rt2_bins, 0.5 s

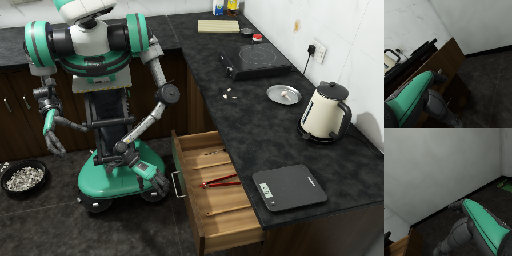R 556 -76 364, 48 73 -48, 83 -55 -2, 96, tips 15 -12 123, 21 106 124, 4 106 125, -13 107 122, -28 104 102. L 590 163 54, 24 19 -95, -61 -73 -30, 96, tips 15 12 123, 21 -106 124, 4 -106 125, -13 -107 122, -28 -104 102. Camera 1357 150 1052, -74 17 -66, 23 97 0

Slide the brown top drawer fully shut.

0 128 128 128 128 128 128 0 128 128 128 128 128 128 128 128 128 128 128 128 128 128 128 131 152 126 130 127 130 0 128 128 128 128 128 128 128 128 128 128 128 128 128 128 128
